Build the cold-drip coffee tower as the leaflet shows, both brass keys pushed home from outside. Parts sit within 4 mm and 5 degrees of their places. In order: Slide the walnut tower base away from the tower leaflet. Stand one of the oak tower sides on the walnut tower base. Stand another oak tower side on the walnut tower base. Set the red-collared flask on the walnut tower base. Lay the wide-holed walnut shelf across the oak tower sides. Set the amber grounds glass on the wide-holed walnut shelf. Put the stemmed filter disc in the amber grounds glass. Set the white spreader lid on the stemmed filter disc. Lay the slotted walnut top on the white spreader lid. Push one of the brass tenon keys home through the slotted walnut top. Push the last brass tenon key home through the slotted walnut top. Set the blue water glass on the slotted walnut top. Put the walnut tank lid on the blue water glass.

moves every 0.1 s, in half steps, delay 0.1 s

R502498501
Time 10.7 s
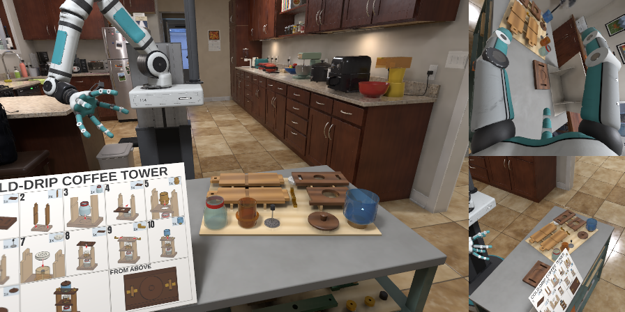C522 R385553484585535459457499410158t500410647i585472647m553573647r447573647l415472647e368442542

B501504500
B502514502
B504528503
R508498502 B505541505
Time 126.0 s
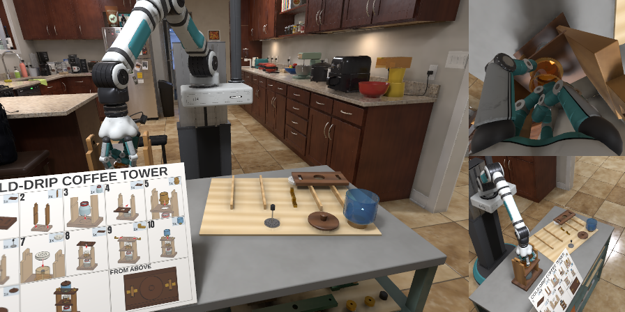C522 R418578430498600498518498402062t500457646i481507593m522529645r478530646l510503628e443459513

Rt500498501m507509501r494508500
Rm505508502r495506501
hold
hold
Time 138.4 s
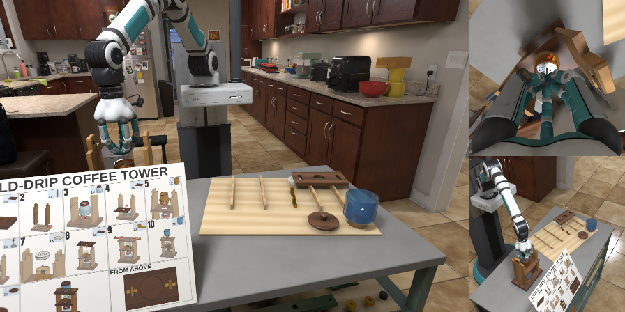C522 R418566430500600500518500402007t500489645i511496645m507509645r493510645l489496645e444455516

R501532503
R501522503
R501512503
hold
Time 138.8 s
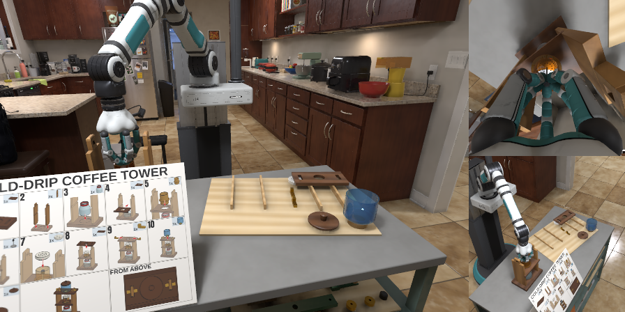C522 R418574430500600500518500402007t500489645i511497645m507509645r493510645l489496645e443458514

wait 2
Rt500511493i487505492m490487490r509486490l515506490
R501496503t500501500i499500500m500499500r500499500l501500500
R501494503t500499500i501500500m500501500r500501500l499500500
R501494503m500500499
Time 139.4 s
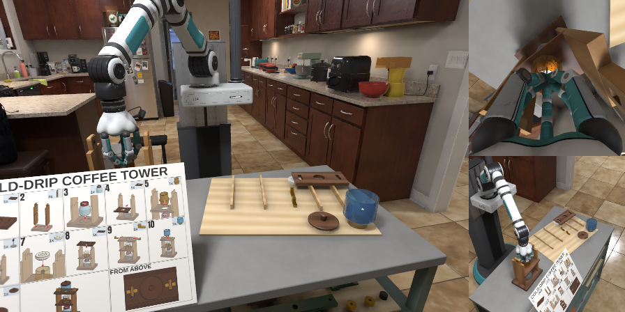C522 R418574430500600500518500402009t500488645i512496645m507510646r492510646l488496646e443458514

R499494502t500500499i500500499m500500499r500500499l500500499
R499492502t500499499i501500499m500500499r500500499l500500499
R501488503m501501499r499501499l499500499
R501488503
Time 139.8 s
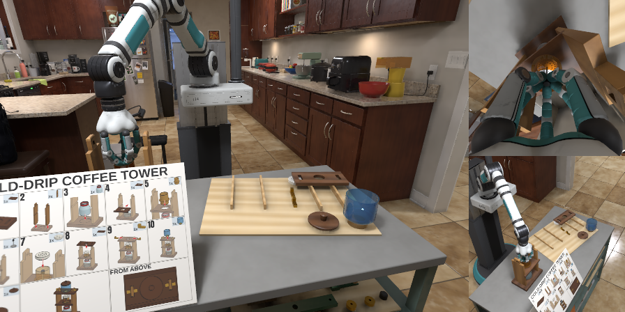C522 R418573430500600500518500402013t500486645i513496645m508511645r491512646l486495646e443458514

hold
Ri501499500
Rt500498501i502499501m501502501r499501501l498499501
Rt500497502i503499502m501502502
R501494503r499502502
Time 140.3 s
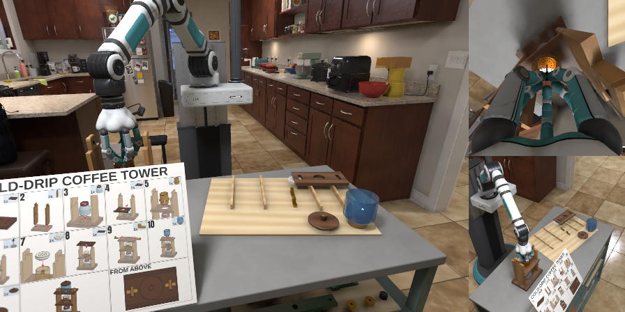C522 R418572430500600500518500402016t500484645i515495645m510513645r490513645l485495645e443457514

R501478503t500498501m501501501l498499501
R500462507
R498450513l499500501
R497446522497500501500
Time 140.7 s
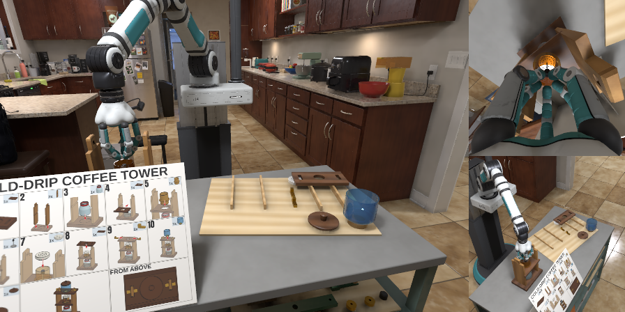C522 R418567431500600500518500402020t500482647i516495646m511514647r490515647l483494646e444455516

R499434531492502502500
R503422538484502506500
R519426539470504509500
R539438538458504513500
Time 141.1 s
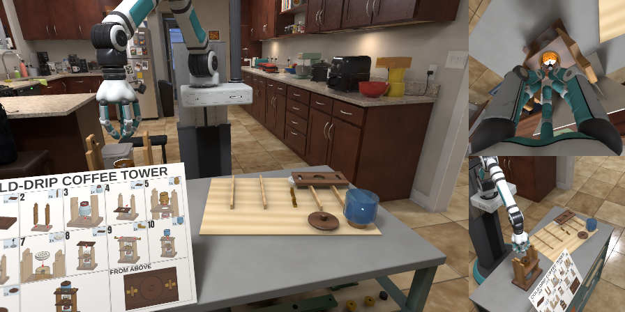C522 R418553437497600491517491402020t500482647i516495646m511514647r490515647l483494647e446445527

R561446541452504511500
R582450543449504507500
R592456545456502501500
R598464544463500497500
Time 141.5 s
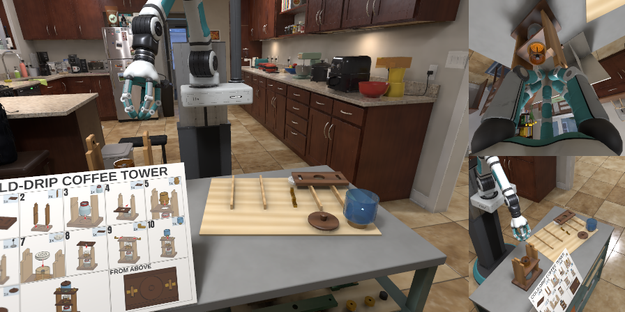C522 R432541445490590457516459410020t500482647i516495646m511514647r490515647l483494647e456430551

R597472542474500492500
R599480540482500488500
R600486541488498485500
R602488542494498484500
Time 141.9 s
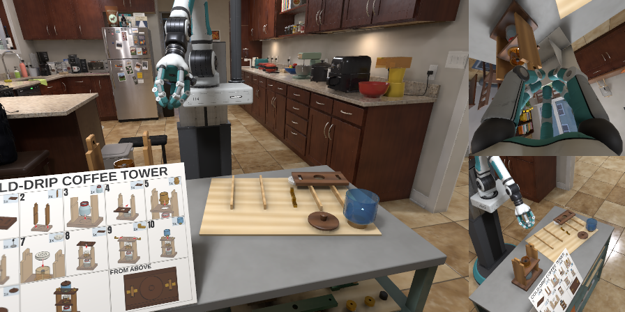C522 R453536453495581441513442419020t500482647i516495646m511514647r490515647l483494647e462426571

R603494540500498483500
R603500540502496482500
R601504539503496481500
R601508539503496481500
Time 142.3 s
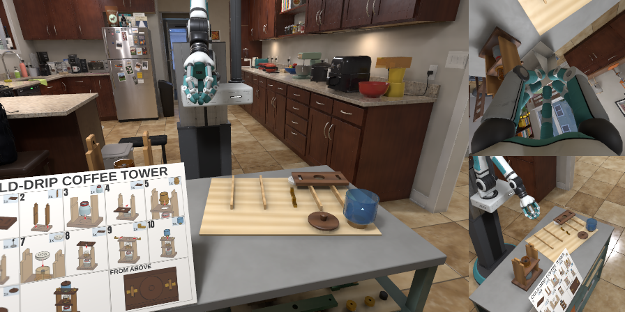C522 R475535462505580440507440421020t500482647i516495646m511514647r490515647l483494647e463426581

R603514540505496482500
R603518540505494482500
R601522539506496480500
R600526541508496481500
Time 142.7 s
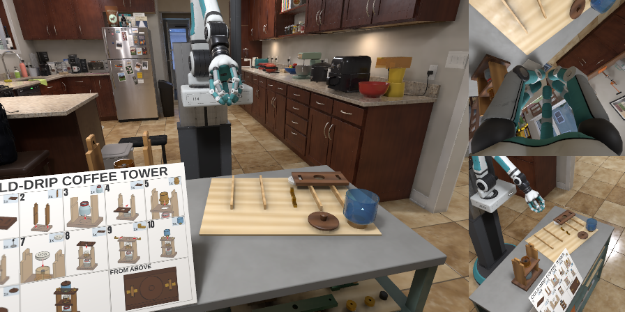C522 R497538470517580442501441419020t500482647i516495646m511514647r490515647l483495647e462426583

R600532541510496485500
R599538540513496487500
R597540539517496490500
R597544539520496492500
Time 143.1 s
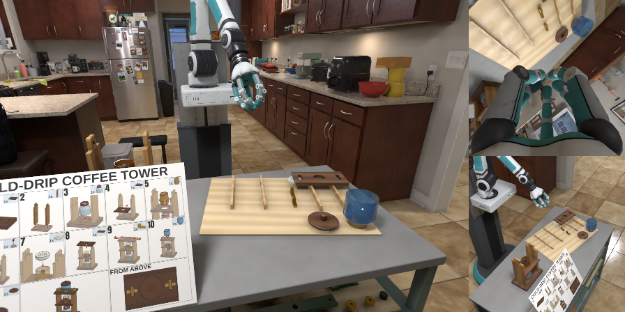C522 R518545479527582449497448415020t500482647i517495646m511514647r490515647l483495647e464426578

R596548540521496495500
R592552538522498496500
R591556537523498501500
R588560538524498504500
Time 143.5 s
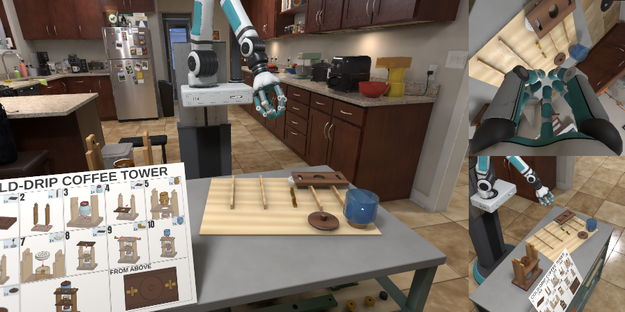C522 R538555487530587462497461408020t500482647i517495646m511514647r490515647l483495647e473427567

R584564537524500507500
R581566538523500508500
R577570535523500513500
R574572533522500515500
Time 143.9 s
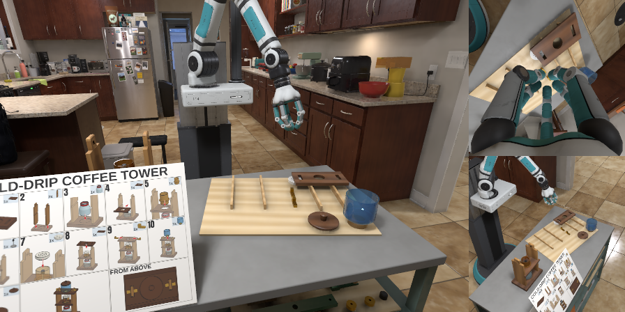C522 R556570495524594477499477403020t500482647i517495646m511514647r490515647l483494647e488433556

R573576532520502516500
R567578533520502516500
R563582532518502517500
R558582529515502517500
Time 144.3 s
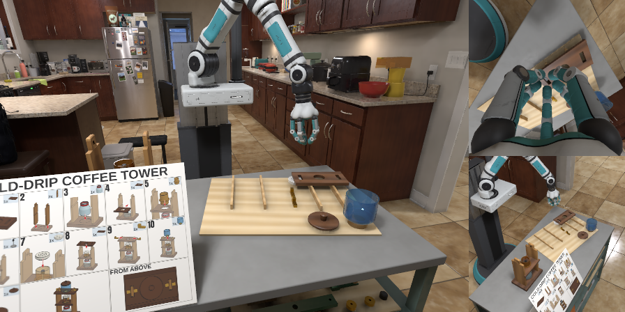C522 R571587502511599492499492400020t500482647i516495646m511514647r490515647l483494647e508445547

R543570522512502515500
R528552516508502510500
R513528509504500505500
R504512505502500501500
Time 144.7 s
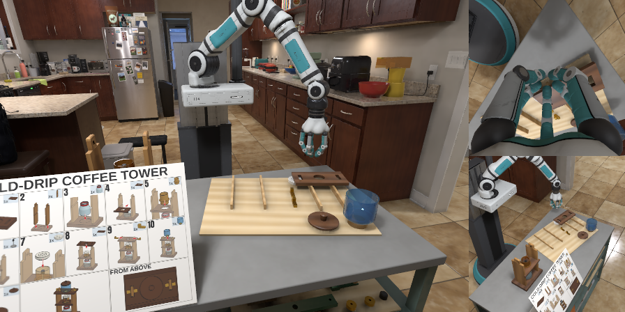C522 R579601507500600499498499400020t500482647i517495646m511514647r490515647l483494647e522459542

R501504503
R499500502500500500500
hold
hold
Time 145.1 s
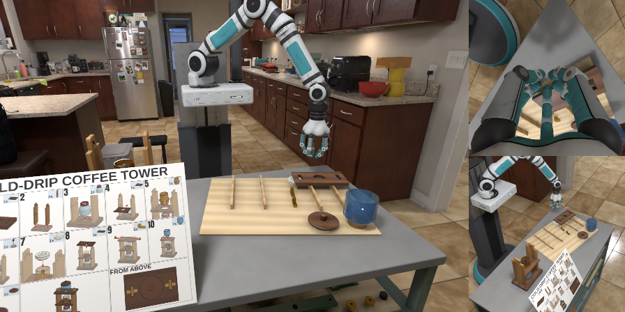C522 R580602507500600500498500400020t500482647i516495646m511514647r490515647l483495647e524461542

hold
hold
hold
R496496499
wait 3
Rt500492499i491503497m503505500r496505500l494498500
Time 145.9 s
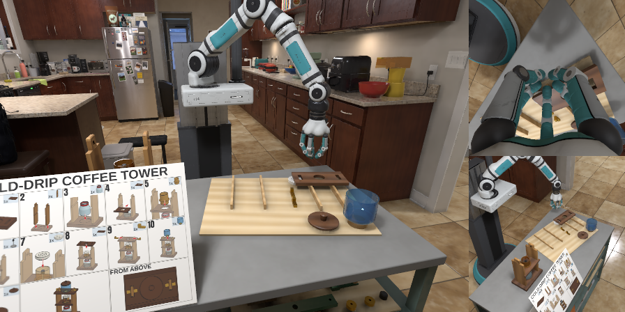C522 R580602507500600500498500400020t500482647i516495646m511514647r490515647l483495647e523461542

Rt500492498i488504493
Rt500491499i488504493m503505500r496505500l494498500
Rt500487500i488504492m504505499r496505499l494498500
Rt500485501i489503491m504505499r496505499
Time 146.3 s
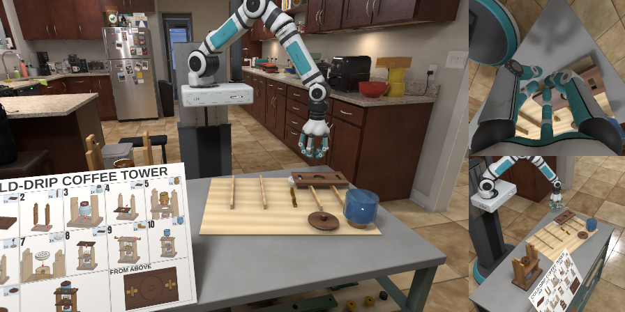C522 R580602507500600500498499400035t500472645i505499640m514519646r486520647l477493647e523461542

Rt500485501i489503491m504505499r496505499
Ri490503491m505507501r495506500
Ri491503490m505507501r495507501
Ri491503490m506508501r495508501
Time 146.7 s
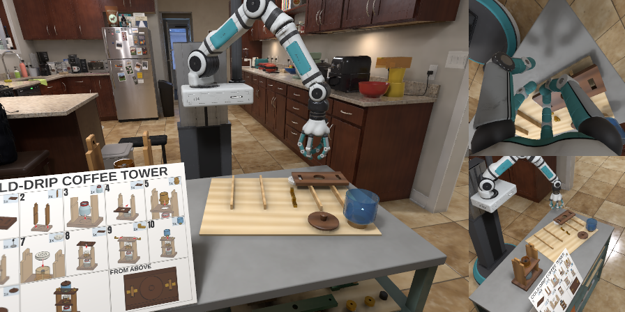C522 R580602507500600500498500400057t500456646i491503629m519526646r481526646l473491647e523461542

Ri492503489m506508500r495508500
Ri492503489m505507500r495507500
Ri495502491
Ri497501492l506502500
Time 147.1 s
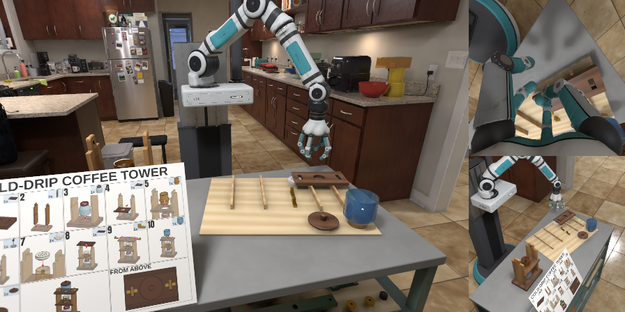C522 R580602507500600500498500400072t500455646i481506616m525535646r475535646l473491647e523461542

Ri498500494l507502499
Ri499500495l512504495
Ri499500495l512504494
Ri500500495l512504494
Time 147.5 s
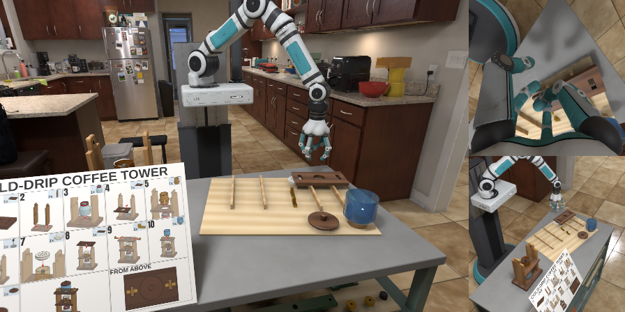C522 R580602507500600500498499400074t500455646i479507608m526536646r474536646l483494644e523461542

Ri500500495l510503495
Ri500500495l509503495
Ri500500495l509503495
Ri500500495l508503495
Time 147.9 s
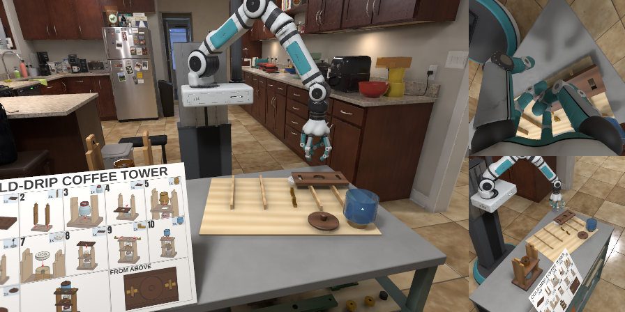C522 R580602507500600500498500400074t500455646i479507602m526536646r474536646l495498638e523461542

Ri500500495l508503495
Ri501500495l508502495
Ri501500496l508502495
Ri501500497l507502495
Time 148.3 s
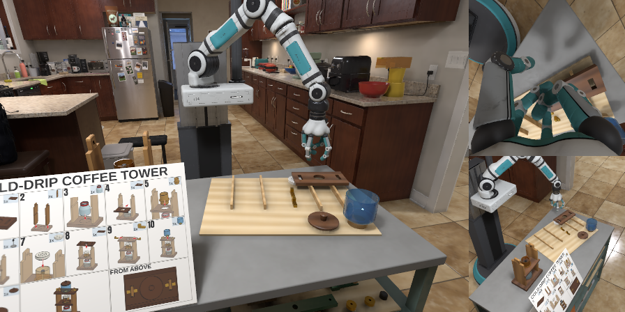C522 R580602507500600500498499400074t500455646i480507595m526536646r474536646l505502632e523461542

R499502502
R500522500
R501544498501502498500
R499556497
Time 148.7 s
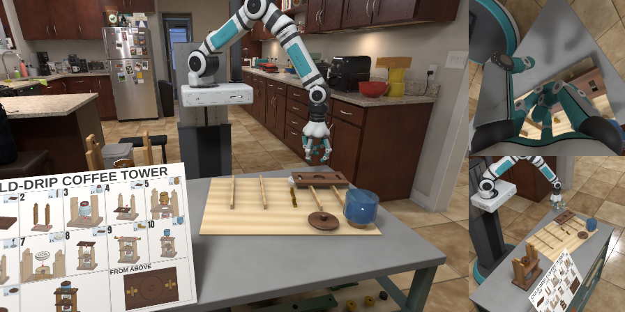C522 R580605507500600500498500400074t500455646i480507593m526536646r474536646l510503628e524462541

R499552494
R498532484
R496512473
R497500462
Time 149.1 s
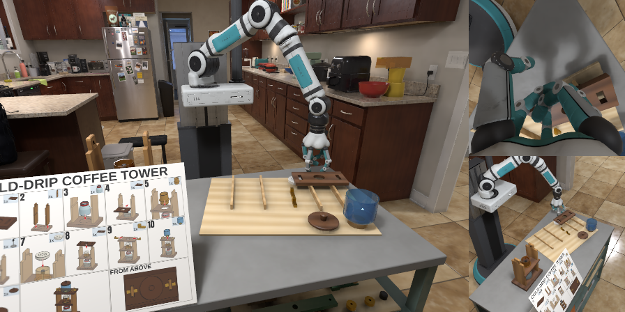C522 R580614504500600500497500400074t500455646i480507593m526536646r474536646l510503628e528470538

R496498456500500500500
R496498452m500501501r500501501
R495498451
R496498449
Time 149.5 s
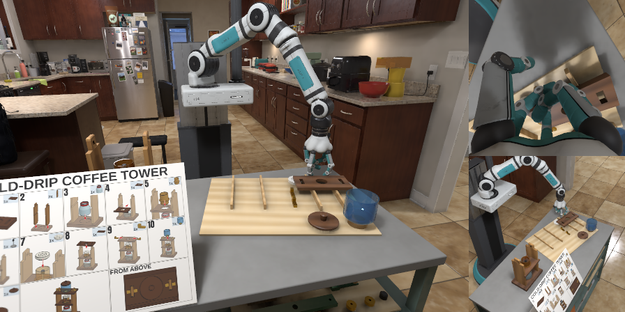C522 R580615494500600500497500400074t500455646i480507593m526536647r473536647l510503628e527473533

R497498450
R498498453m500501500
R496498456r500502499
R496498463m500501499
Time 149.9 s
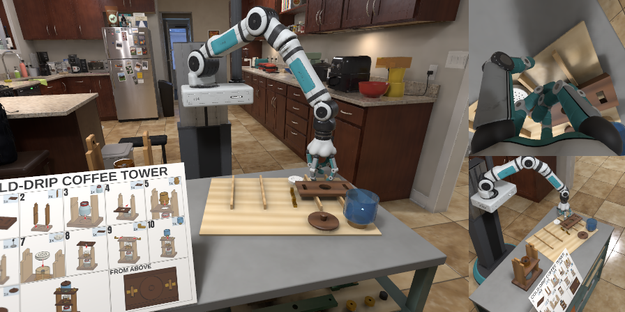C522 R580614484500600500497500400074t500455646i480507593m526536647r474536647l510503628e526477528

R496496473
R498484492r500501500
R497472508m501500500r500499500
R488460514500502500500
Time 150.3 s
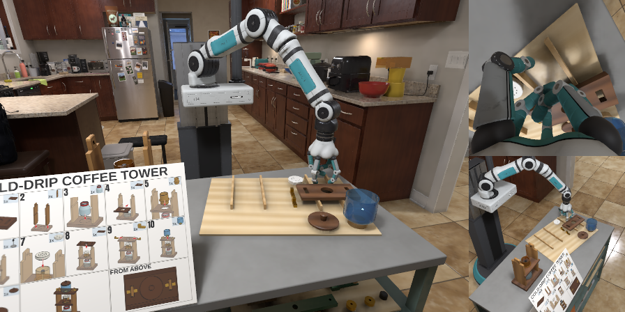C522 R579613479500600500497500400075t500455646i480507593m526537646r474538646l510503628e524478526

R476456515500504500500m500499500
R457466514500506500500
R441482516500508500500
R431490516500508500500
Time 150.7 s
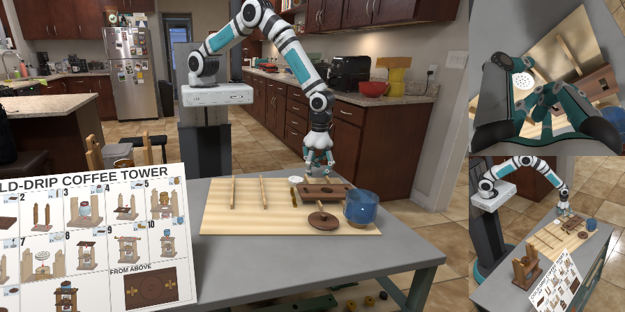C522 R573606482500600500494500400074t500455646i480507593m527536646r474537646l510503628e521470529

R433492517500508500500
R443492517500508500500
R455494513500506500500
R471494507500504500500
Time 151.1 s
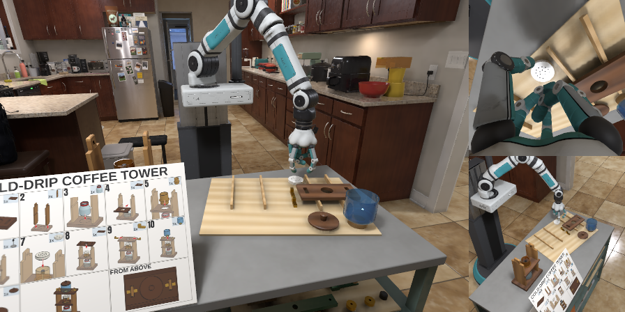C522 R560604485501600500488500401074t500455646i480507593m526536646r474537646l510503628e515462529

R485496504
hold
R497498501
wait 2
R498520499500504500500
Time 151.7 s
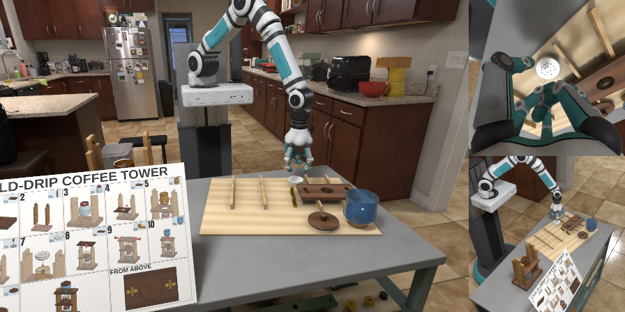C522 R558604486501600500487500401074t500455646i480507593m526536646r474537646l510503628e513460530

R499542497499508502500
R498550496499508502500
R498546499
R497542501500502500500
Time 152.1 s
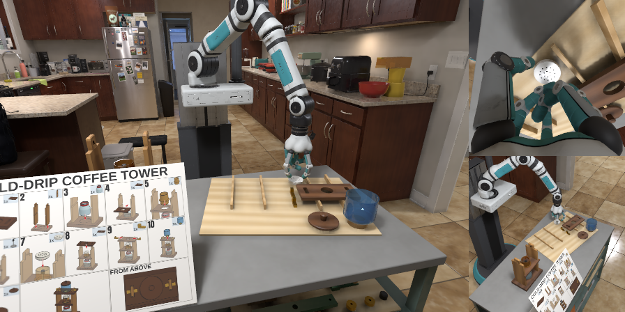C522 R558611485499600500483500401074t500455646i480507593m526536646r474537646l510503628e516466527

R497536501
R498520499
hold
hold
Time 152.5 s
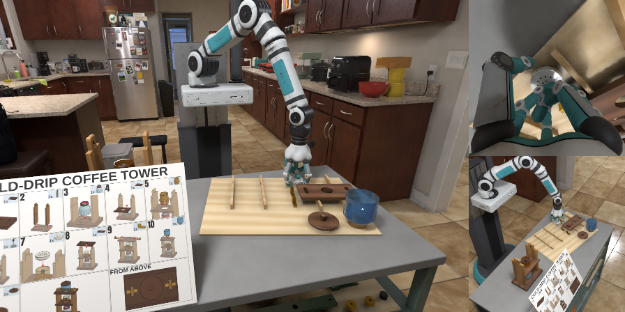C522 R558619485499600500482500402074t500455646i480507593m526536646r474537646l510503628e518471524

hold
Rt500512500m496494501r504494501
hold
Rm495494500r505494500
